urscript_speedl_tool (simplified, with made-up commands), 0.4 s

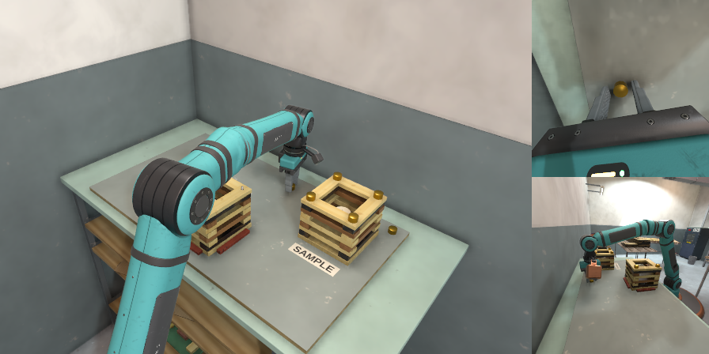R 101 759 1067, 0 100 0, -44 0 -90, 38. Base. Camera 789, 1 57 82, 100 -2 0

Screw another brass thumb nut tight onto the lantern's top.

speedl(in_tool([-0.001, 0.001, 0.001, 0.00, 0.00, 0.00]), a=5)
rq_move(254)
set_base([0.000, 0.000, 0.000])
